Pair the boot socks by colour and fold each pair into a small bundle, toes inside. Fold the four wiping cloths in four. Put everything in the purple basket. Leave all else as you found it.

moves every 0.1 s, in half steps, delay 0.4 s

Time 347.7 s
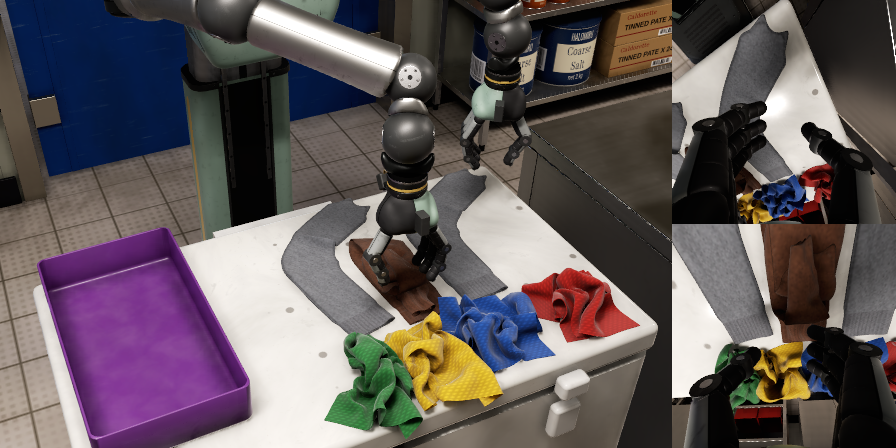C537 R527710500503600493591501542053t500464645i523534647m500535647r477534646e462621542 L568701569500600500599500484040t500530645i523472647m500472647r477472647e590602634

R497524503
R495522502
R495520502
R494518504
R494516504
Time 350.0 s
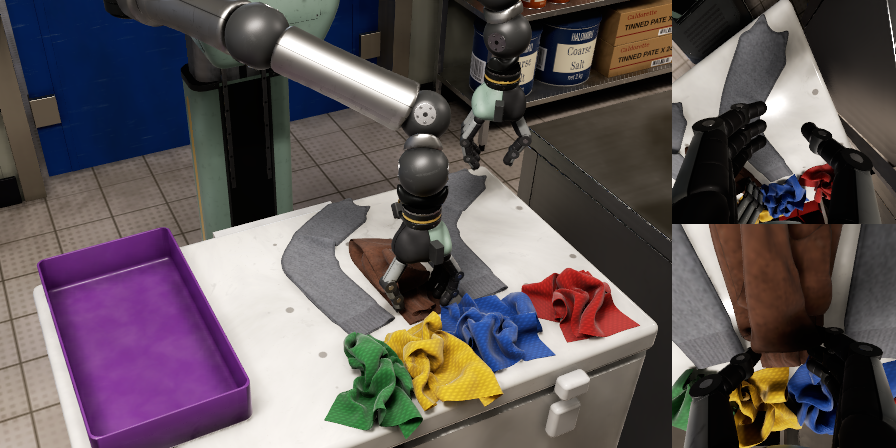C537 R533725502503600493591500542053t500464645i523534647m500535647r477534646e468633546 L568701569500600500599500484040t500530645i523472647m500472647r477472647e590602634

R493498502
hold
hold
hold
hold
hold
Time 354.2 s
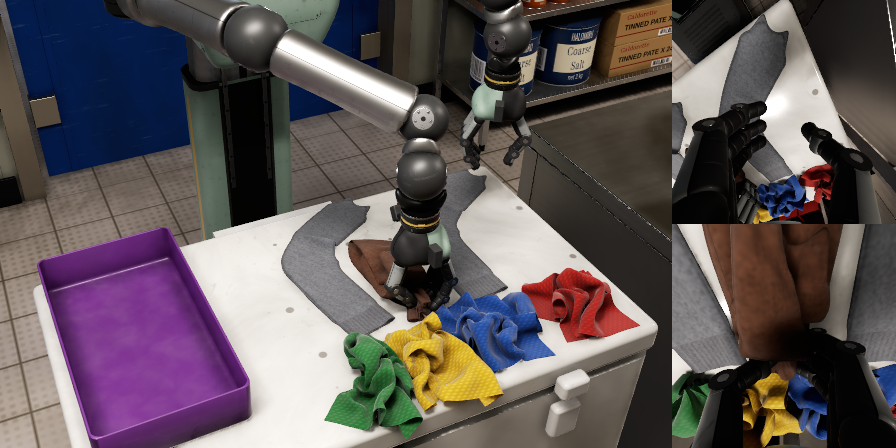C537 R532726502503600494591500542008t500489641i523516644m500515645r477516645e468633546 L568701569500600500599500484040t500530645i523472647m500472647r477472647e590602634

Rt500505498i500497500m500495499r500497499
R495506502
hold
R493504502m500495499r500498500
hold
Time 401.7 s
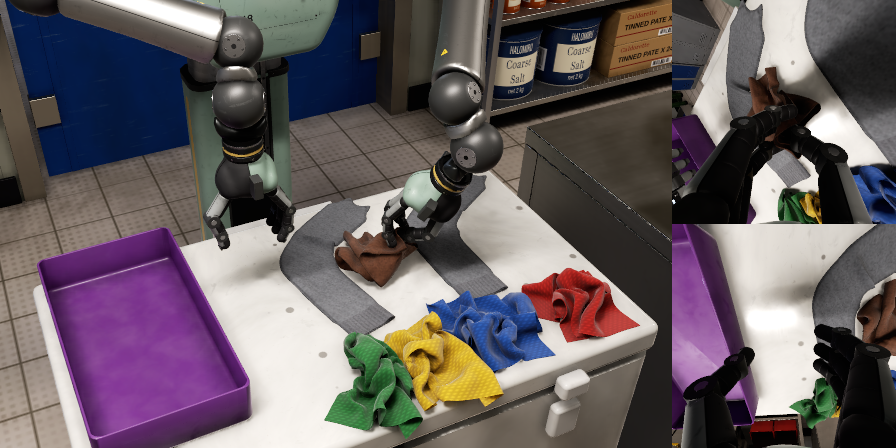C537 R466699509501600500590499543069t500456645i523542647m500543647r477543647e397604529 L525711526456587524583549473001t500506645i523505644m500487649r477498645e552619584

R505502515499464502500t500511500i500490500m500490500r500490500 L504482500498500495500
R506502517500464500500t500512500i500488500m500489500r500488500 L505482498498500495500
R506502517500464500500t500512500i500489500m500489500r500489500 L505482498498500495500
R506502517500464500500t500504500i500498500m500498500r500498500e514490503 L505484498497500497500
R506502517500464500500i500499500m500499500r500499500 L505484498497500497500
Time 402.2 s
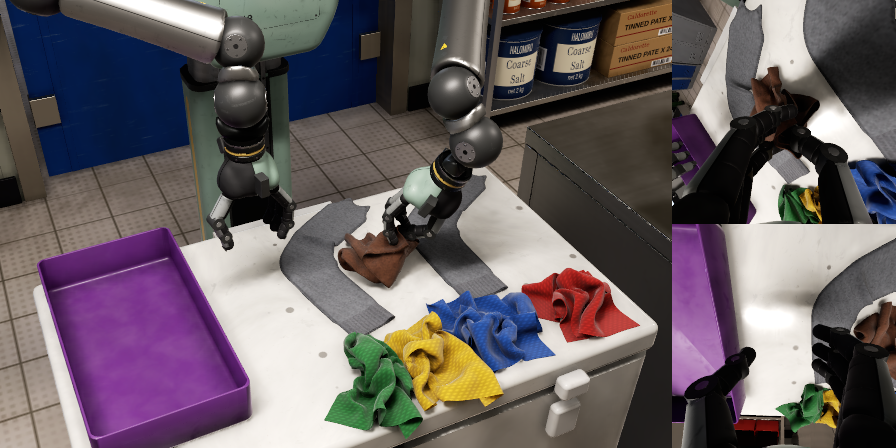C537 R466699511500600500582500558063t500459645i523539647m500539647r477539647e398603529 L526709525458588523584547472001t500506645i523505644m500487649r477498645e552618584

R508502518500464500500t500502500i500498500m500497500r500497500 L508482497498500495500
R509504516500464500500t500503500i500498500m500497500r500498500 L508482497498500495500
R507504516500464500500t500509498i500496499m500495499r500496499 L506484496498500495500
R506504517500464500500t500502500i500498500m500498500r500498500 L508484497498500495500
R508502518500464500500t500504499i500497499m500497499r500497499 L508482495497500497500
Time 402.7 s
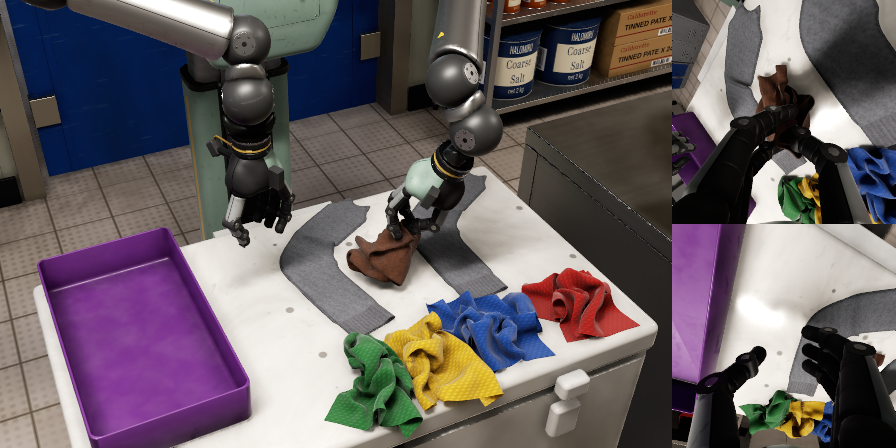C537 R468700515500600500557500582041t500470645i523529647m500529647r477529647e400601530 L527705524462590521585543471001t500506645i523505644m500487649r477498645e551614585

R510502519500466500500t500499500i500499500m500500501r500499500 L508482495497500497500
R510504519500466500500m500501500 L510484495498500495500
R510504519501464498500t500498501 L510484495496500494500
R510504519501464498500e516490504 L511482494
R511502517500468500500e518492503 L509482493497500497500
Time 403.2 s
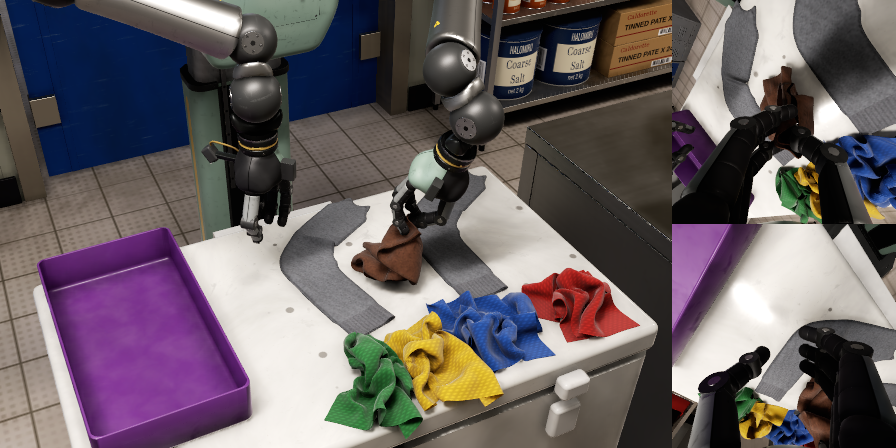C537 R470702519499600500527500596032t500475644i523525646m500525646r477525646e403601530 L529700521466592519587539470001t500506645i523505644m500487649r477498645e549611585

R508500512500480500500e513502499 L505490498
Rm500499500e507502498
hold
hold
L500498504
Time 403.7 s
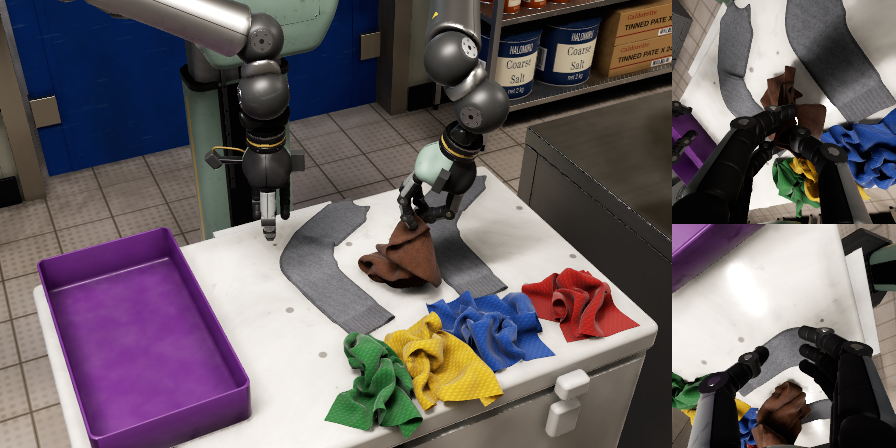C537 R473703523500600500494500600035t500473645i523525646m500526647r477525646e406599531 L532696519469594517589534469001t500506645i523505644m500487649r477498645e547609585

hold
R500498504
L502498505
hold
R501498503
hold
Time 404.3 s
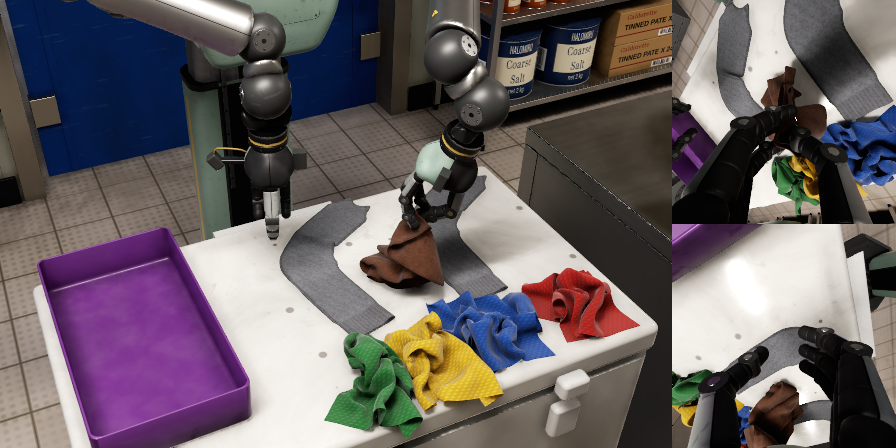C537 R473703524500600500491500600034t500473645i523525646m500525646r477525646e406599531 L533696519470594517589534469001t500506645i523505644m500487649r477498645e547608585

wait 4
L496510500497500497500
L493522495497500492500
L491528495497500492500
L492528493496500494500
L494526493496500494500
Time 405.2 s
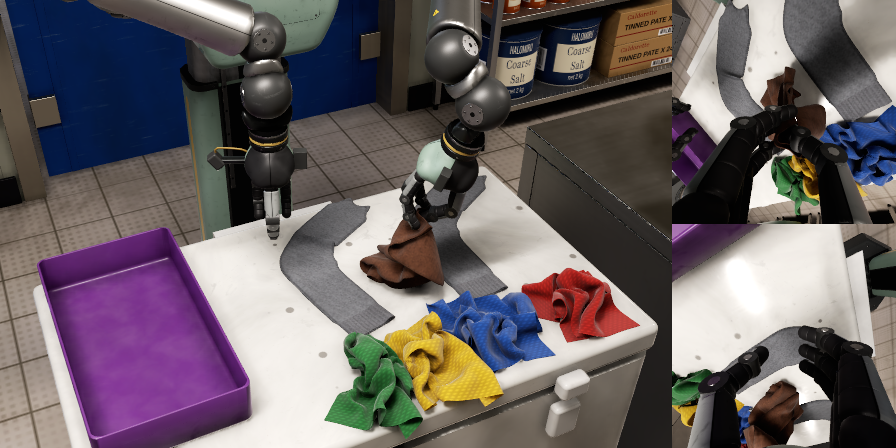C537 R473703524500600500491500600034t500473645i523525646m500525646r477525646e406599531 L533696519470594517589534469001t500506645i523505644m500487649r477498645e547609585

L497526492497500492500
L497526492495500492500
L497526492495500492500
L497524492494500493500
L497526492494500493500
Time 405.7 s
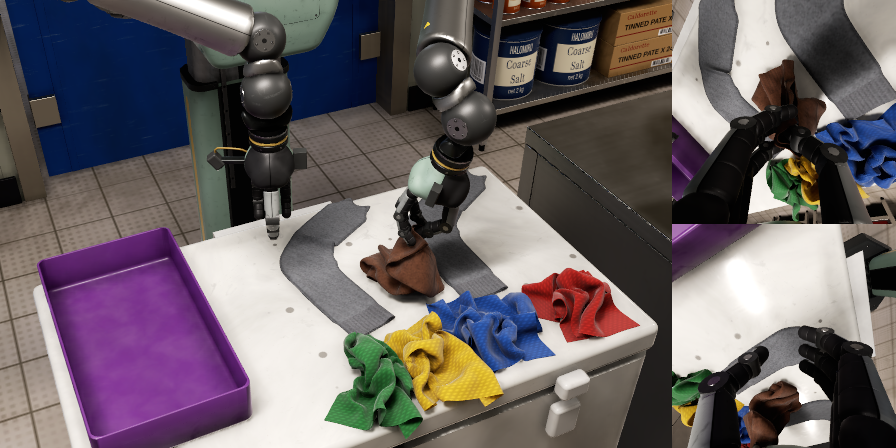C537 R473703524500600500491500600034t500473645i523525646m500525646r477525646e406599531 L531704516476596514591527468001t500506645i523505644m500487649r477498645e545613583

L498526493497500492500
L499524491497500492500
L500526489495500492500e483532487
L502526490495500492500e485536488
L501526492496500494500
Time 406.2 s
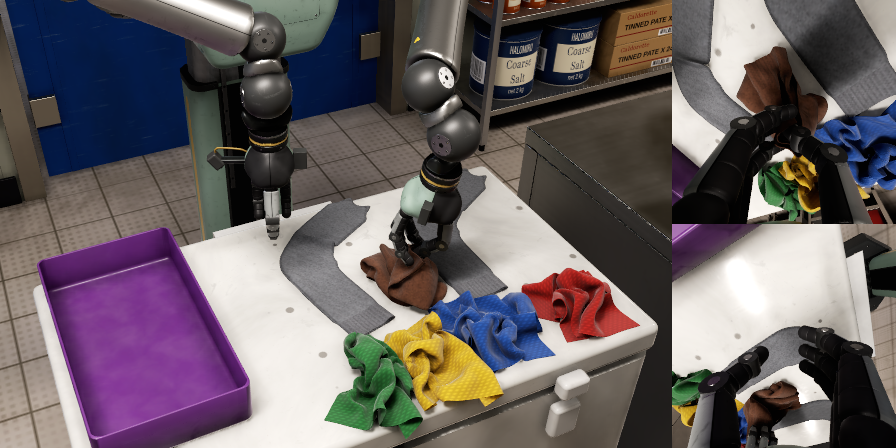C537 R473703524500600500491500600034t500473645i523525646m500525646r477525646e406599531 L531711513482598510592520467001t500506645i523505644m500487649r477499645e544616581

L501522492496502494500
L501514496
L500504500499500497500
hold
L500498504
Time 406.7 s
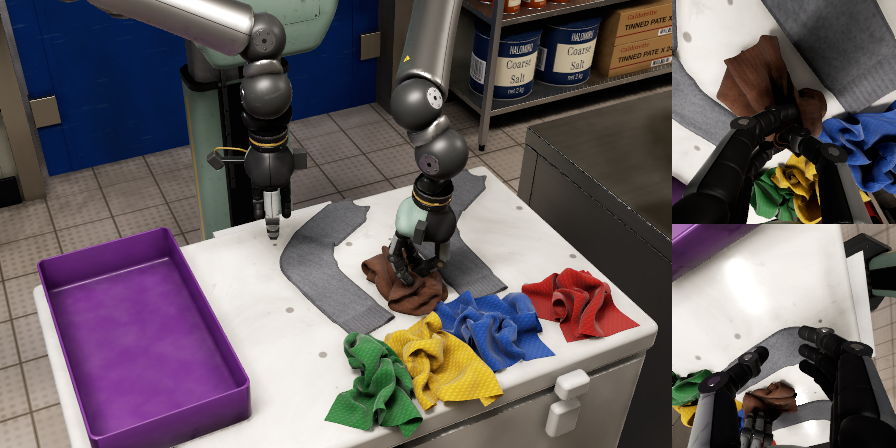C537 R473703524500600500491500600034t500473645i523525646m500525646r477525646e406599531 L531719509490599506594512467001t500506645i523505644m500487649r477499645e540623578

hold
hold
hold
hold
Lt500492496i500496501m500510496r500499500
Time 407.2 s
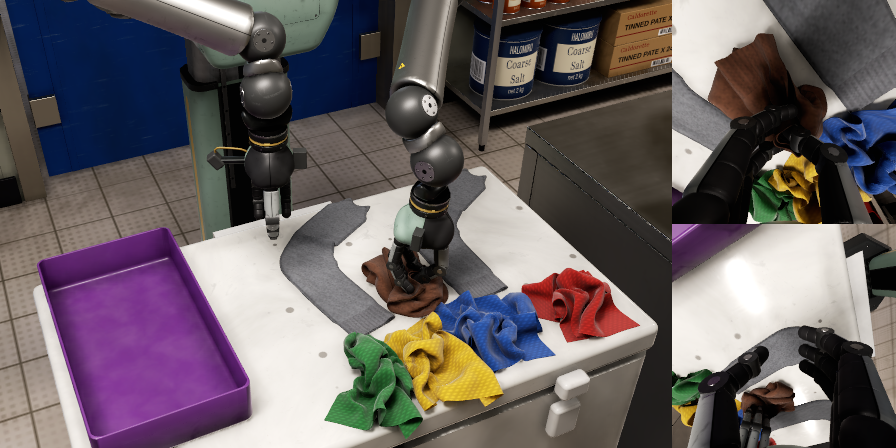C537 R473703524500600500491500600034t500473645i523525646m500525646r477525646e406599531 L531720508491599505594510466001t500506645i523505644m500487649r477499645e539623578

Lt500505499i500484503m500500498r500489502
Lt500518500i500473503m500490498r500479502
Lt500521500i500478501m500487498r500479501
Lt500522500i500482501m500487499r500483500
Lt500517499i500489500m500493499r500491500
Lt500513499m500497500
hold
Lt500503500i500501500r500501500
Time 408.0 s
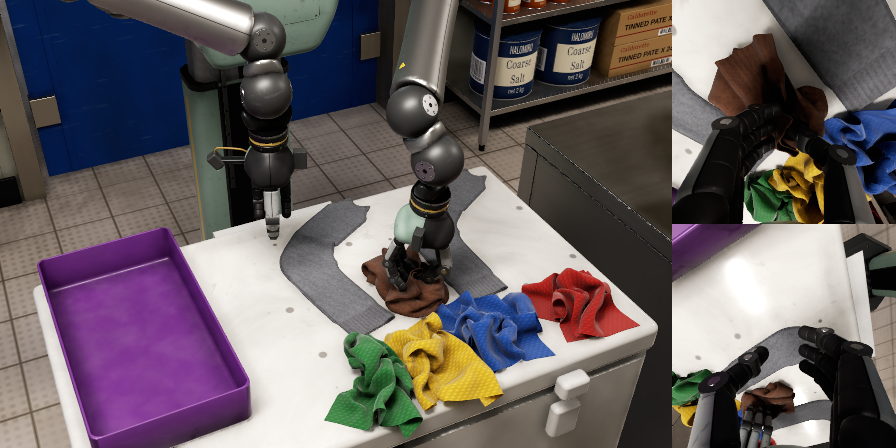C537 R473703524500600500491500600034t500473645i523525646m500525646r477525646e406599531 L531720508491599505594510466024t500520645i523482646m500479647r477480647e539623578

Lt500493499i500504499m500503499r500503499
Lt500487499i500506499m500505499r500505499
Lt500486498i500506499m500505499r500505499
Lt500502502i500497501m500498501r500497501
Lt500503502r500496501
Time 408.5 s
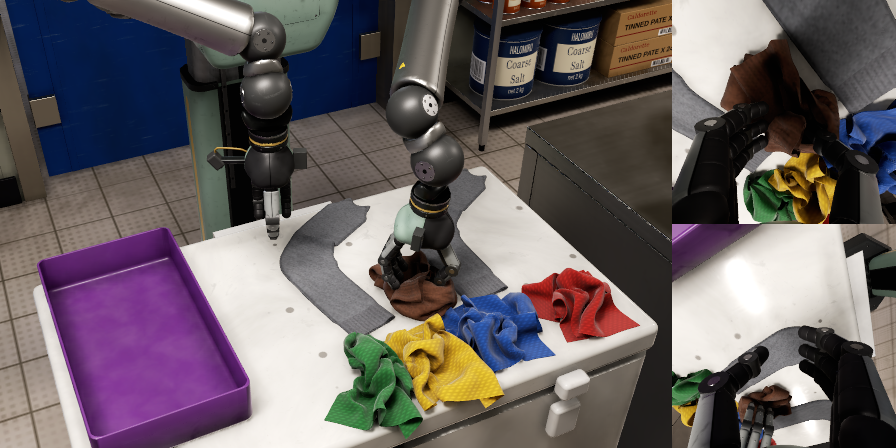C537 R473703524500600500491500600034t500473645i523525646m500525646r477525646e406599531 L531720508491599505594510466043t500534644i523475647m500474647r477475647e539623578

Lt500503502i500499501m500499501r500499501
Lt500501500i500497500m500498500r500498500
R499498502500498500500 L500496504m500499500
R495496496498494499500 L500482504
R489496489498490499500 L500468504i500499500
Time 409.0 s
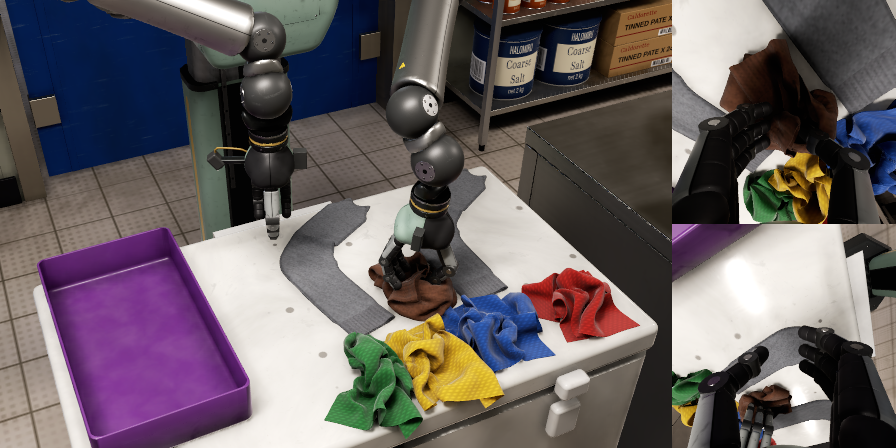C537 R473703524500600500491500600034t500473645i523525646m500525646r477525646e406599531 L531720508491599505594510466033t500527644i523477647m500476647r477476647e539623578

R486494486500488500500 L502464507
R488494487500488500500 L502466507
R491496486500490500500 L503468508
R491496486500490500500 L503470510
R492496486500488500500 L505474510
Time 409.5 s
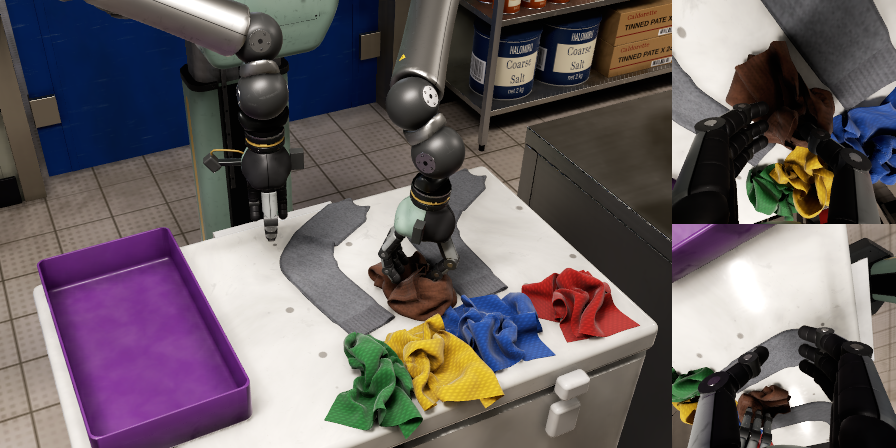C537 R472703522500600500486500599034t500473645i523525646m500525646r477525646e405599531 L531716508491599505594510466036t500527645i523474647m500474647r477474647e540621579

R493496484498488499500 L505478510500498500500t500499500i500501500m500501500r500501500
R493498484498490499500 L505484510500494500500t500497500i500502500m500502500r500502500
R496498483499490502500e502512494 L508486514499490497500t500499500i500501500m500501500r500501500
R498500484499490502500e503516493 L509490521499486497500
R498500482500492500500e500514494 L511490526499484497500
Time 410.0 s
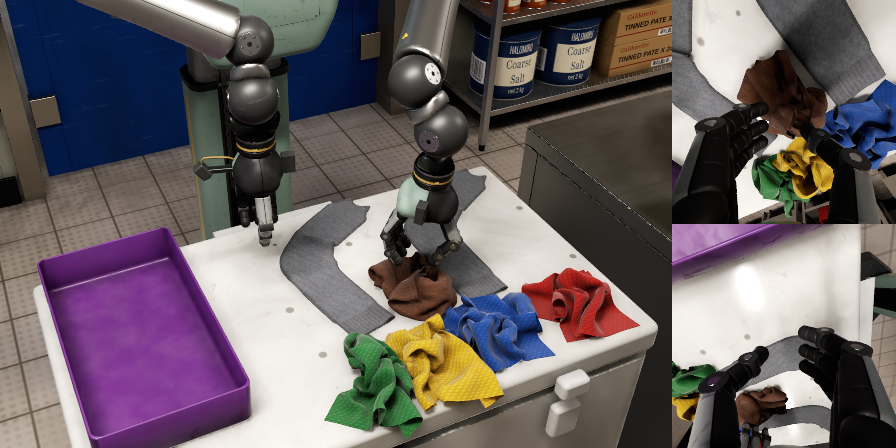C537 R469702517500600500475500597034t500473645i523525646m500525646r477525646e403598531 L532708510491599505594510466036t500528645i523474647m500474647r477474647e541615580

R498498482500492500500e502510494 L516488532499484497500
R496498481500490500500e506506496 L519488540499482497500
R498500482500490500500 L521490545501482498500
R502500479498490499500 L524492550501484498500
R500502478498490499500 L526492555499484497500
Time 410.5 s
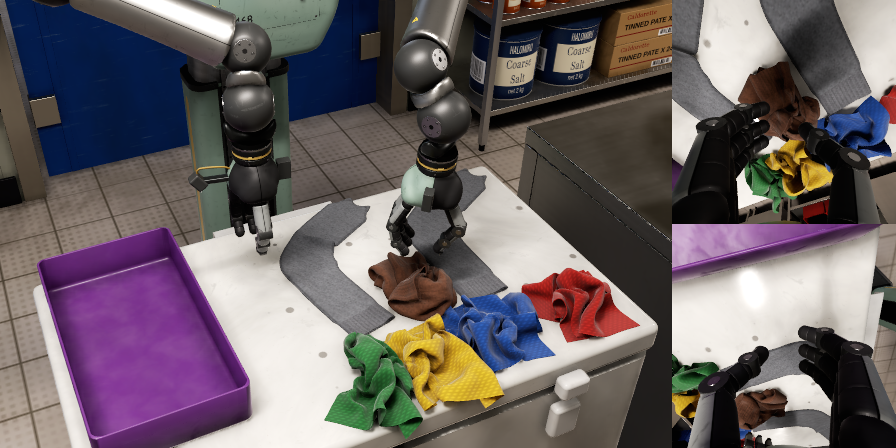C537 R468702512500600500467500594034t500473645i523525646m500525646r477525646e402600530 L534705514493600503597508477033t500526645i523475647m500475647r477475647e547612584

R500502477500490500500 L529492558499484497500
R502500477500490500500 L531492564501484498500
R502500477500492500500e513514494 L532494568501484498500
R502502477498492499500e512518492 L535494571499484497500
R503504475498490499500e514518492 L537494576499482497500
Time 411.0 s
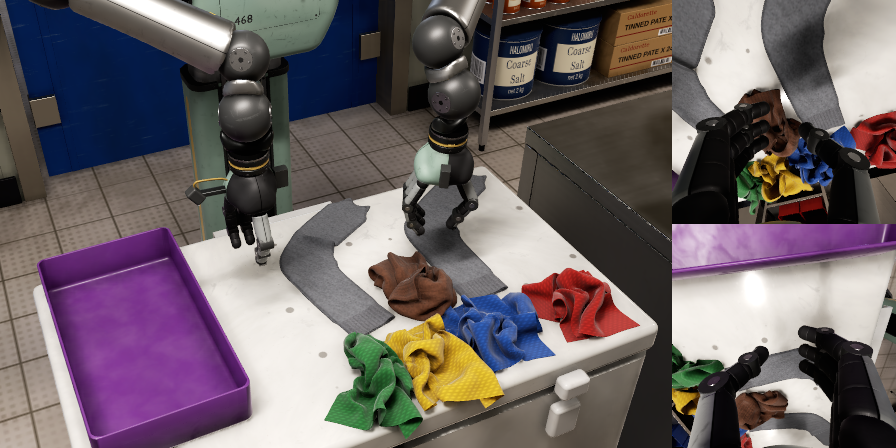C537 R468703506500600500458500591034t500473645i523525646m500525646r477525646e402601530 L540703526495600502600505493033t500526645i523475647m500475647r477475647e562608593

R503504475500490500500 L538494579501482498500
R506504474500490500500 L542496585501484498500
R506504472500490500500 L543494587499484497500e547496574
R506504472500492500500 L545498590501484498500e543498577
R508504473498492499500 L544498592501484498500
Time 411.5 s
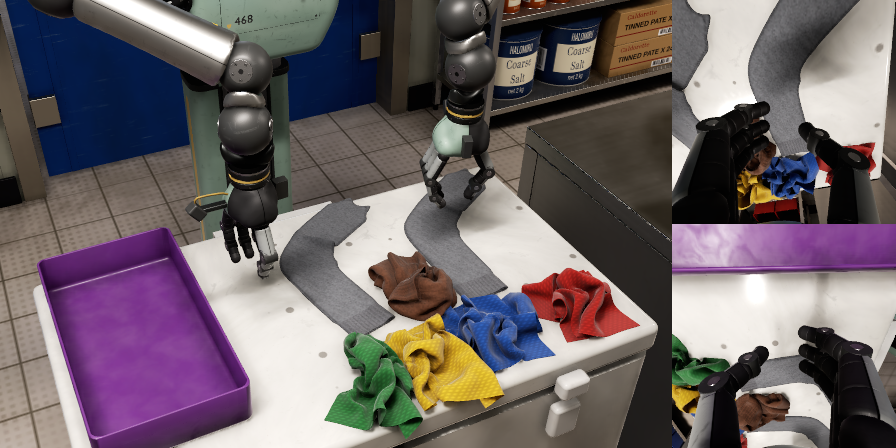C537 R468704498500600500450500586034t500473645i523525646m500525646r477525646e405604528 L551702547497600500599503511033t500526645i523475647m500475647r477475647e580607612

R506504474498492499500 L542498587501484496500
R503502486 L525498552
R500500496500498500500
hold
L496498499500500500500
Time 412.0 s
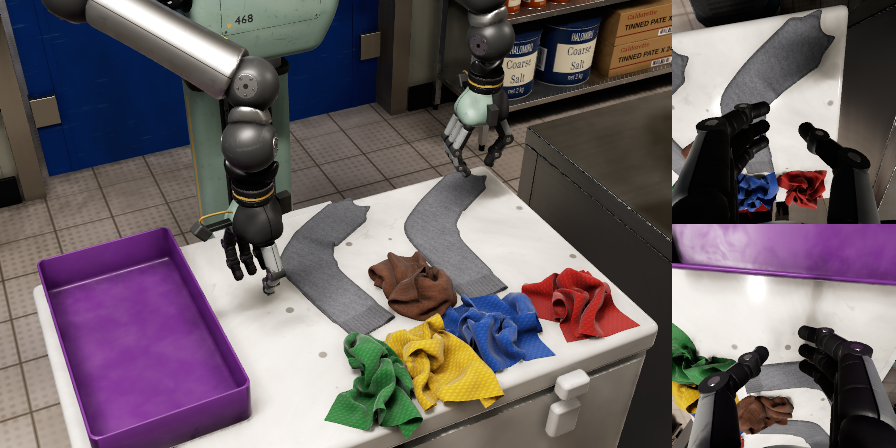C537 R471705490500600500442500582034t500473645i523525646m500525646r477525646e411606528 L563701570500600499597501525033t500526645i523475647m500475647r477475647e592608634

hold
hold
hold
hold
L496498499
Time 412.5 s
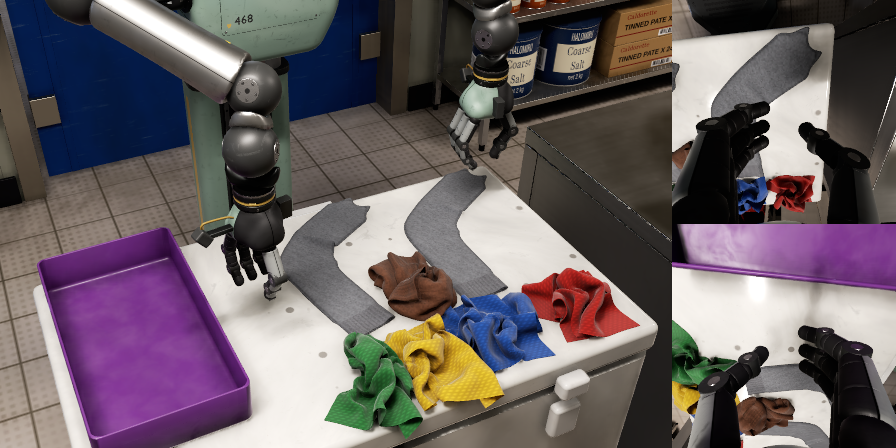C537 R471706489500600500442500581034t500473645i523525646m500525646r477525646e411606528 L564701573500600500596500527033t500526645i523475647m500475647r477475647e593608637

hold
L496498499
hold
hold
R503498503 L493498502500498500500
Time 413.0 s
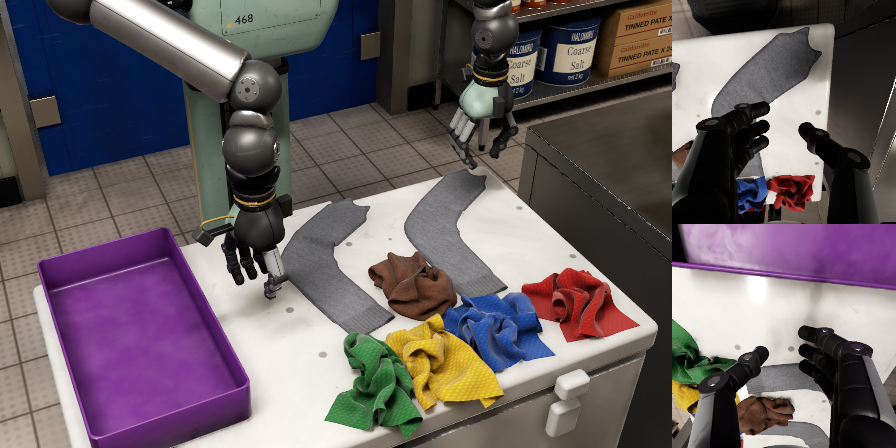C537 R471705489500600500442500581034t500473645i523525646m500525646r477525646e411606528 L564701572500600500596500526033t500526645i523475647m500475647r477475647e593608636

R528500506 L456502498500488500500
R554500510 L416506495500478500500
R565500510 L403510495500474500500e471494437
R565502510500502500500 L406512494500474500500e467494436
R560502512 L407512496500474500500e467500436
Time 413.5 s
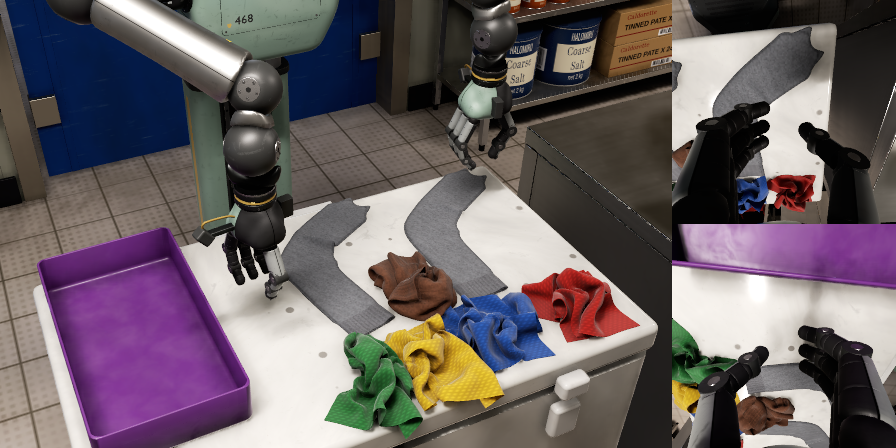C537 R472705490500600500442500581034t500473645i523525646m500525646r477525646e412606528 L562701572500600500596500528033t500526645i523475647m500475647r477475647e593608636

R556502511 L412512496500472500500e467504436
R552502509 L418514496498472499500e465506440
R548504510 L425516495498472499500e465512441
R540504507498502499500 L431516495500474500500e465514446
R538504508 L436516494499474502500e463510451
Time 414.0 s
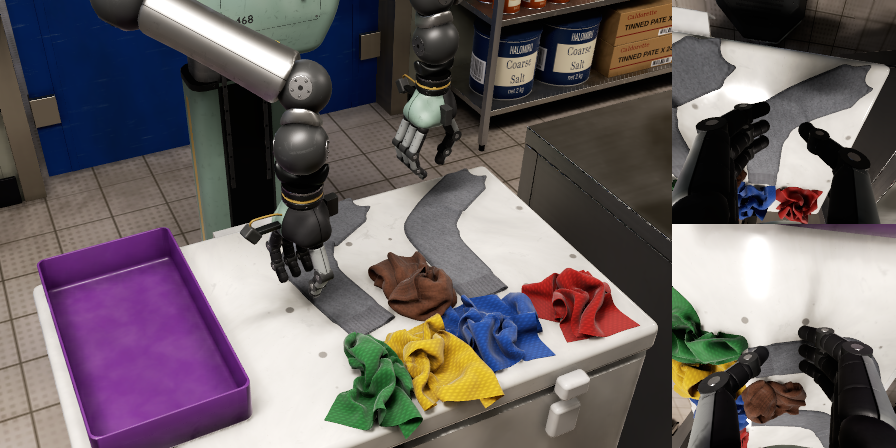C537 R490706492500600500443500582034t500473645i523525646m500525646r477525646e429609529 L535705570500600500585500553033t500526645i523475647m500475647r477475647e584607617

R531506508500502500500 L440516494499472502500e467512457
R528506506 L448516495500474500500
R524510505 L453518495500482500500
R521514506 L455522493500488500500
R517520506 L459524495498492499500
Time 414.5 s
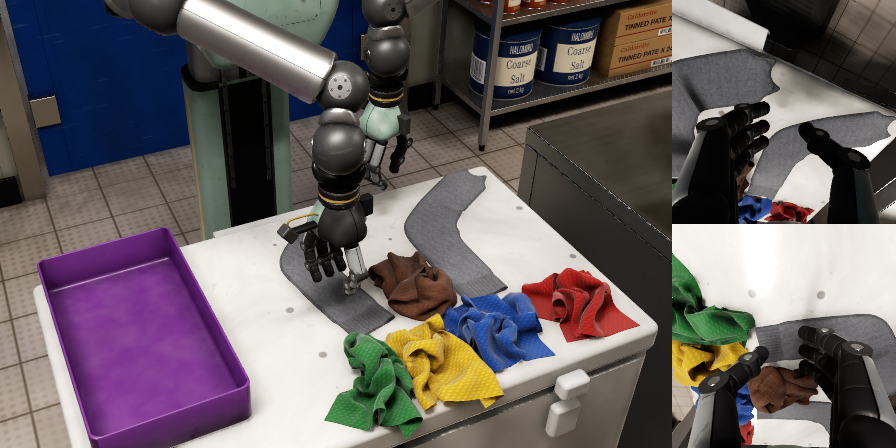C537 R501708494500600500443500582034t500473645i523525646m500525646r477525646e438612531 L518709568500600500571500570033t500526645i523475647m500475647r477475647e576609606

R515524506 L461526496497494501500
R511526504 L469524497499494502500
R509528505 L477522498500494500500
R505526504 L487520499500494500500
R501520503 L494518500
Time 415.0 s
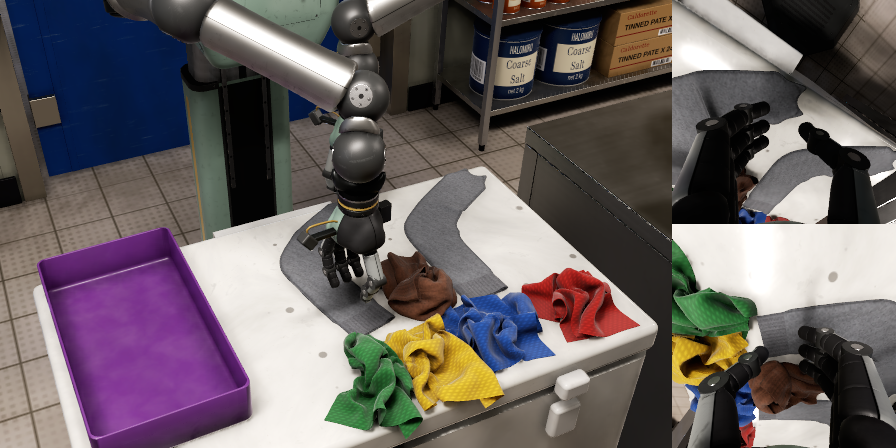C537 R507712495500600500444500583034t500473645i523525646m500525646r477525646e446616534 L506715567501600500560499580033t500526645i523475647m500475647r477475647e567613595

R499520502 L497516501
R499518502 L499514502
R497518503 L501514503
R497518503 L499512502
R497518503 L499510502
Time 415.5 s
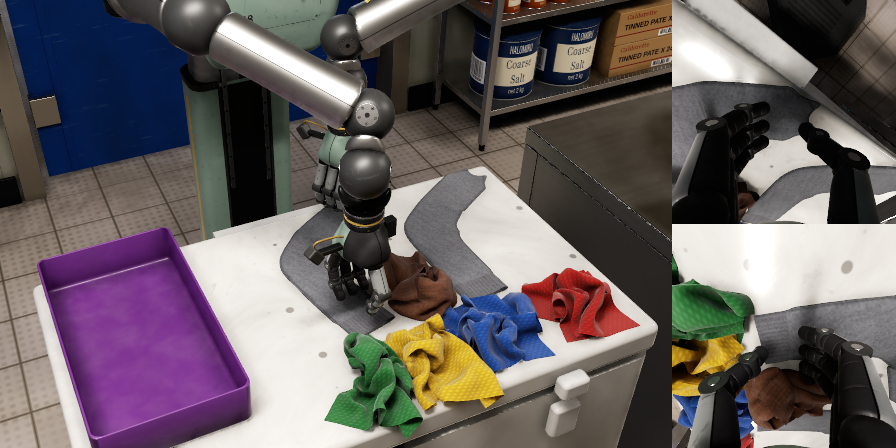C537 R509720495500600500444500583034t500473645i523525646m500525646r477525646e449621534 L502721566500600500557500582033t500526645i523475647m500475647r477475647e563619590

R499516502 L499508502
L499504502
hold
hold
hold
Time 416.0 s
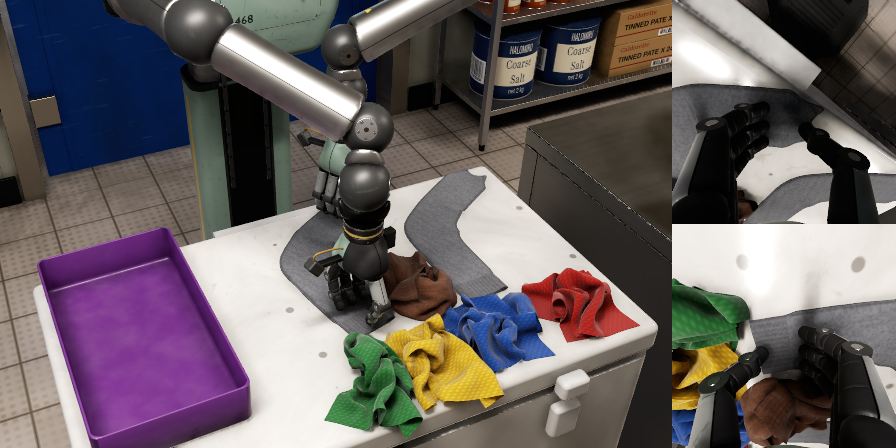C537 R509725495500600500444500583034t500473645i523525646m500525646r477525646e449624533 L502725566500600500557500582033t500526645i523475647m500475647r477475647e563621590

hold
hold
R497500503
hold
R497498503
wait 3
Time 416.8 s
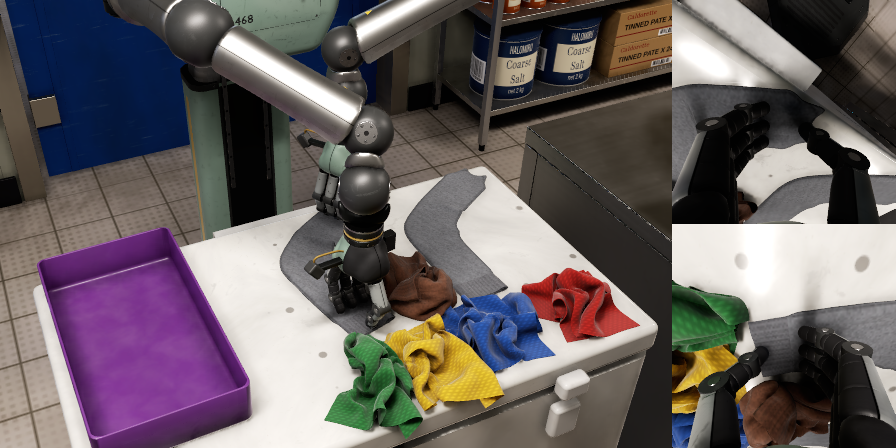C537 R509725495500600500444500583034t500473645i523525646m500525646r477525646e450625533 L502725566500600500557500582033t500526645i523475647m500475647r477475647e563622590

R499500502 L499500502
R499502502 L499502502
R497504503 L499502502
R497504501 L499502502
R497504501 L499504502
R497504503 L499504502
L499504502
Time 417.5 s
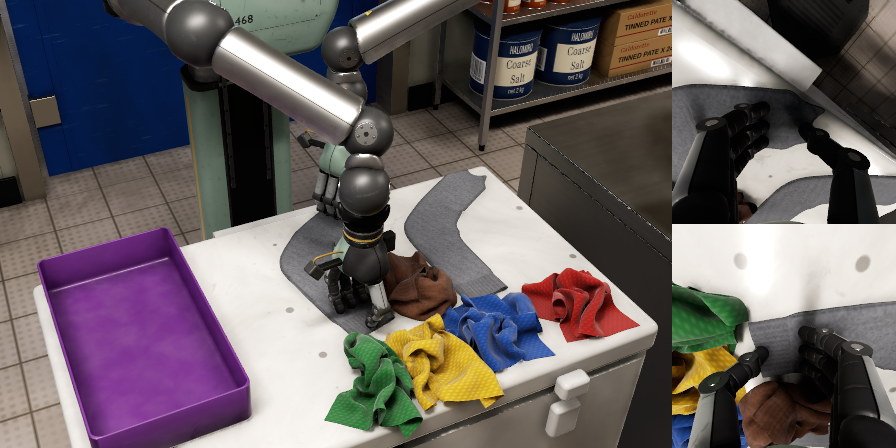C537 R509726495500600500444500583034t500473645i523525646m500525646r477525646e450625533 L502726566500600500557500582033t500526645i523475647m500475647r477475647e563622590

L499504502
Rt500501499i500501500r500501500
Rt500505499i500499500m500498500r500499500 Lt500496500i500502500m500502500r500502500
Rt500509497i500497499m500496499r500496499 Lt500492498i500504499m500504499r500504499
R499504504t500511497i500495499m500495499r500495499 Lt500490497i500505499m500506499r500506499
Ri500495499m500495499r500495499 Lt500491497i500506499m500506499r500506499
Rt500506499i500496500m500496500r500496500 Lt500493498m500505499
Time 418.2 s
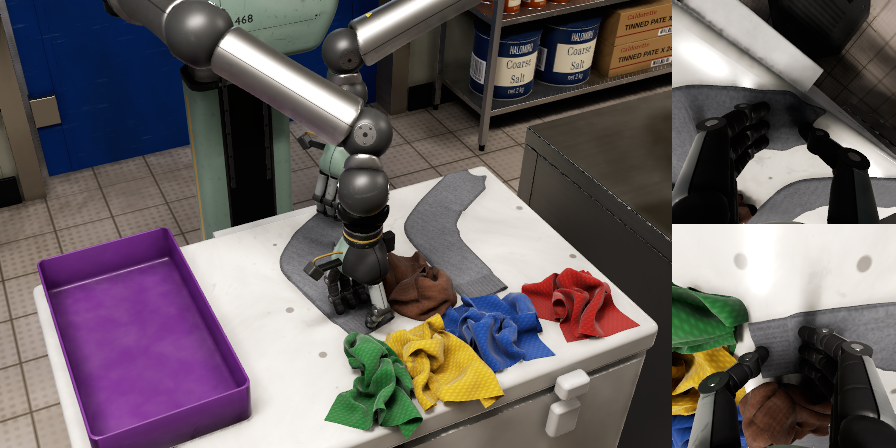C537 R509726495500600499444501583033t500474644i523525646m500524646r477525646e449625533 L502726566500600500557500582032t500526645i523476646m500476646r477476646e563623590

R497502501t500504500i500497500m500496500r500497500 L499502504i500504500r500503500
Rt500503500i500497500r500497500 Lt500498500m500502500
R497504501t500501500 L499504502t500501502i500501501
Rt500499502i500499501r500499501 Lt500503502m500500501r500500501
Rt500497502i500500501m500500501r500500501 Lt500503502i500499501
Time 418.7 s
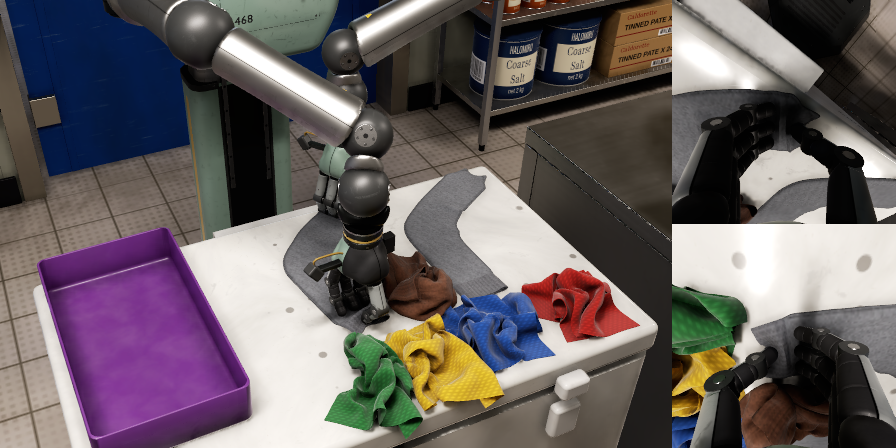C537 R509726495500600500444500583016t500485642i523519645m500518645r477519645e450626533 L502727566500600500557500582015t500515642i523482645m500483645r477482645e563623590

Rr500501501
Rt500497501i500501501m500501501 Lt500502501m500499501
Rt500496502r500502501 Lt500503501i500498501m500498501r500498501
Ri500502501m500502501 L501502503t500501501r500499501
R499502502t500500501i500500501m500500501r500500501 Lt500497499i500500501m500500501r500501500
Rt500504499i500498500m500498500r500498500 L499504502t500494499i500502500m500502500r500502500
R497504501t500505498m500497499 Lt500493498r500503499
Rt500508498i500496499m500495499r500496499 Lt500493497i500504499m500503499r500504499
Rt500507498i500496499r500496499 Lt500493498i500504499m500504499r500504499
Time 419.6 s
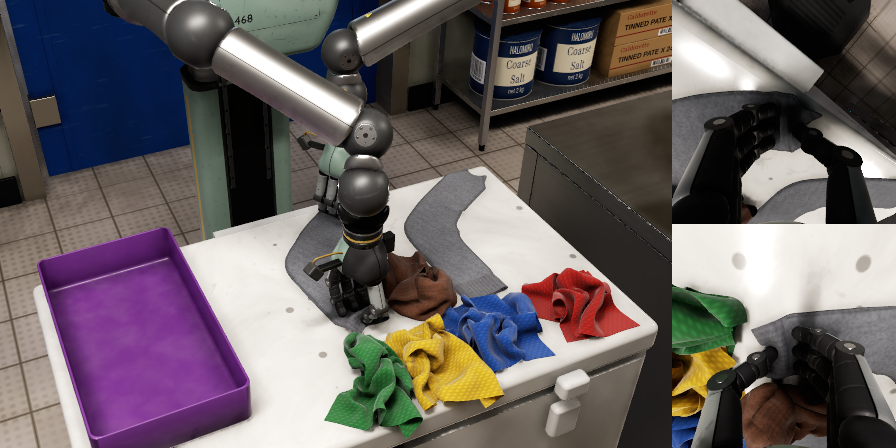C537 R509726495500600500444500583016t500484644i523518646m500517646r477517646e450626534 L502726566500600500557500582017t500518644i523483646m500483646r477483646e563623590

hold
R499502502t500504499i500496500m500497500r500497500 Lr500502500
Rt500503499i500497500r500497500 Lt500497499i500503500m500502500r500502500
Ri500497500m500497500 Lm500502500r500502500
R499504502t500503499m500497499r500497499 L500504504r500502500
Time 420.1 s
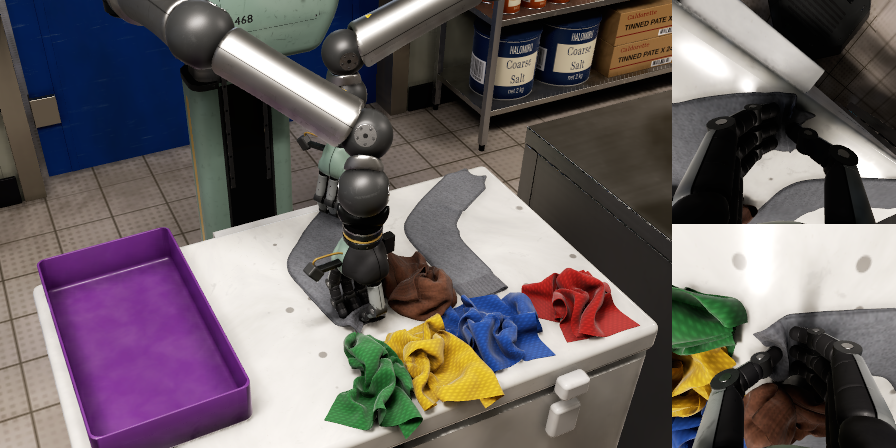C537 R509726495500600500444500583005t500490642i523515645m500513645r477514645e450626533 L502727565500600500557500582006t500511642i523487645m500487645r477487645e563623590

Ri500498499 Lt500498500i500502500m500502500r500502500
Rr500498500
Rt500503499 Lt500497499i500502500m500502500
R497502501i500499500 Lm500503500r500501500
Rm500497500 Lt500497499i500502500
Rt500503499 Lr500501500
R497504501i500499500m500496500 Lt500496499
Rt500504499 Li500502500r500501500
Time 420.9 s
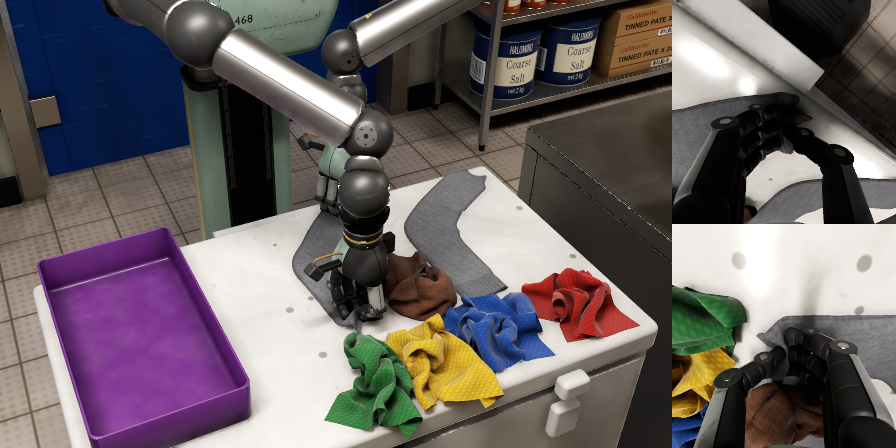C537 R509727495500600500444500583001t500493642i523510644m500512645r477509645e450626533 L502727566500600500557500582000t500507642i523490645m500489645r477492645e563623590

Rm500496499 L501502503m500504499
Ri500499500r500499500 Lr500501500
R499504502 L499504502t500496498i500502499r500501500
Ri500499500
hold
Ri500499500m500495499
Li500501500
Ri500499500
R497500501t500505499r500499500 L499502502
R497496501 L499496502
R499492502t500505498i500499500r500498500 L500490500
R499484504t500505498i500498500m500494499 L500484500
R498478506m500493498 L497480501
R498476506t500505498 L497478503
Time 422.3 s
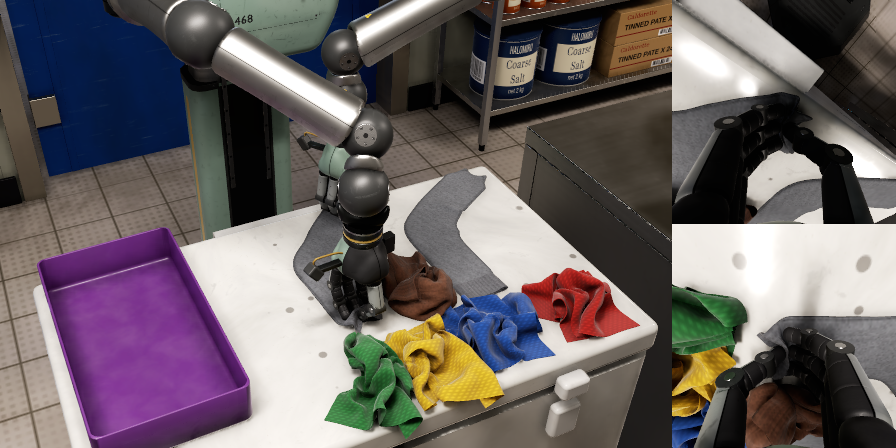C537 R509726495500600500443500582000t500494643i523508645m500512646r477508645e450626533 L502726566500600500557500582000t500507642i523493645m500489645r477493645e563623590

R498474506t500506498i500499500r500498500 L499472502
R498466506499502497500 L502466501
R499456508i500499500m500492498 L501458503e500460511
R496448509499502497500t500506497r500499499 L502448505e494440515
R498440512499502497500i500498500r500499499 L503440508e498440521
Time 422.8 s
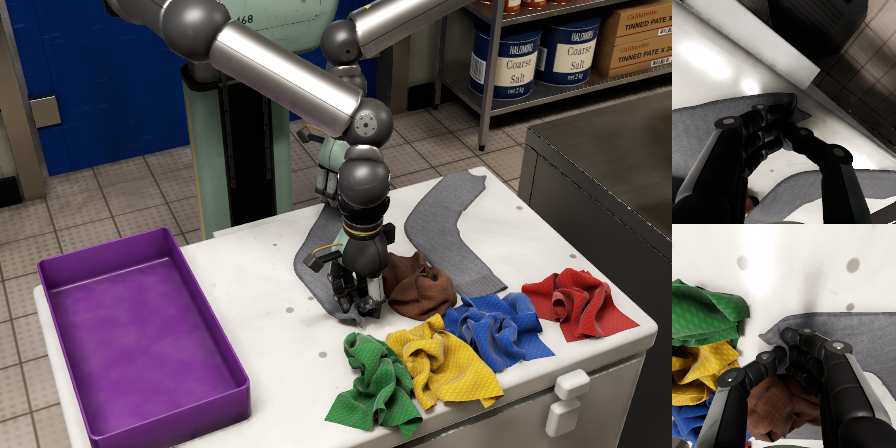C537 R509722495500600500444500583000t500494643i523506645m500512647r477506645e449623533 L502722565500600500557500582000t500507642i523493644m500489646r477493644e563620590

R497436514499504497500m500491497 L505436508
R499436515499504497500 L508436507m500505499
R503440514497502497500t500507497 L512440509
R503448514499502497500 L511448511e509462527
R503456514499502497500r500499500 L513456511r500501500e501454530
